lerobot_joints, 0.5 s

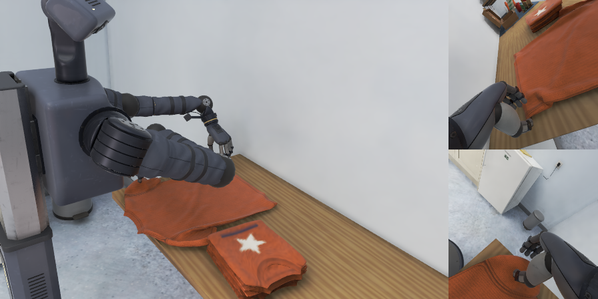R joints 62 -3 -93 94 64 -54 -4, 300 221 48, 0 0 -100, -19 98 0, 38, tips 15 20 125, 21 74 125, 4 73 125, -12 74 122, -28 76 109. L joints 61 27 -55 49 92 -75 -72, 642 189 48, 0 0 -100, -14 99 0, 34, tips 15 -22 124, 21 -72 125, 4 -71 125, -13 -72 122, -28 -74 109. Torso joints 682. Base. Camera -233 -948 769, 57 70 -43, 80 -60 6
{"right_j1.pos": 62.1, "right_j2.pos": -3.0, "right_j3.pos": -92.9, "right_j4.pos": 94.5, "right_j5.pos": 64.4, "right_j6.pos": -54.2, "right_j7.pos": -3.8, "right_grip.pos": 39, "right_thumb_x.pos": 15.0, "right_thumb_y.pos": 20.5, "right_thumb_z.pos": 124.5, "right_index_x.pos": 20.6, "right_index_y.pos": 73.5, "right_index_z.pos": 125.5, "right_middle_x.pos": 4.3, "right_middle_y.pos": 73.0, "right_middle_z.pos": 125.2, "right_ring_x.pos": -12.4, "right_ring_y.pos": 73.8, "right_ring_z.pos": 121.5, "right_little_x.pos": -28.1, "right_little_y.pos": 75.8, "right_little_z.pos": 108.9, "left_j1.pos": 61.1, "left_j2.pos": 26.9, "left_j3.pos": -55.3, "left_j4.pos": 49.5, "left_j5.pos": 92.5, "left_j6.pos": -74.6, "left_j7.pos": -72.2, "left_grip.pos": 36, "left_thumb_x.pos": 15.2, "left_thumb_y.pos": -22.4, "left_thumb_z.pos": 124.5, "left_index_x.pos": 21.1, "left_index_y.pos": -71.7, "left_index_z.pos": 125.0, "left_middle_x.pos": 4.0, "left_middle_y.pos": -71.5, "left_middle_z.pos": 124.8, "left_ring_x.pos": -12.8, "left_ring_y.pos": -71.7, "left_ring_z.pos": 121.7, "left_little_x.pos": -27.7, "left_little_y.pos": -73.9, "left_little_z.pos": 108.9, "t1.pos": 681.8, "forward.pos": 0.0, "left.pos": 0.0, "turn_left.pos": 0.0}

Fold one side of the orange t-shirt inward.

{"right_j1.pos": 56.8, "right_j2.pos": -3.3, "right_j3.pos": -92.4, "right_j4.pos": 90.5, "right_j5.pos": 62.3, "right_j6.pos": -53.7, "right_j7.pos": -9.9, "right_grip.pos": 39, "right_thumb_x.pos": 15.2, "right_thumb_y.pos": 20.3, "right_thumb_z.pos": 124.7, "right_index_x.pos": 20.6, "right_index_y.pos": 73.2, "right_index_z.pos": 126.0, "right_middle_x.pos": 4.3, "right_middle_y.pos": 73.8, "right_middle_z.pos": 124.9, "right_ring_x.pos": -12.4, "right_ring_y.pos": 73.7, "right_ring_z.pos": 121.5, "right_little_x.pos": -28.0, "right_little_y.pos": 75.7, "right_little_z.pos": 108.9, "left_j1.pos": 60.3, "left_j2.pos": 23.0, "left_j3.pos": -55.4, "left_j4.pos": 41.3, "left_j5.pos": 92.6, "left_j6.pos": -73.3, "left_j7.pos": -79.4, "left_grip.pos": 36, "left_thumb_x.pos": 15.4, "left_thumb_y.pos": -22.2, "left_thumb_z.pos": 124.8, "left_index_x.pos": 21.1, "left_index_y.pos": -71.7, "left_index_z.pos": 125.0, "left_middle_x.pos": 4.8, "left_middle_y.pos": -71.4, "left_middle_z.pos": 125.3, "left_ring_x.pos": -12.8, "left_ring_y.pos": -71.6, "left_ring_z.pos": 121.7, "left_little_x.pos": -27.7, "left_little_y.pos": -73.7, "left_little_z.pos": 108.9, "t1.pos": 681.5, "forward.pos": 0.0, "left.pos": 0.0, "turn_left.pos": 0.0}
